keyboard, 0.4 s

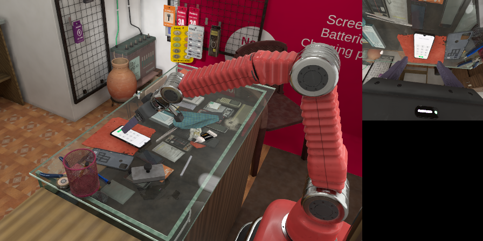R -148 678 937, -54 76 36, -56 -1 -83, 99. Camera 772, 2 58 82, 100 -4 0

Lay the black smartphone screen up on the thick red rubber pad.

> a1 f2 w1
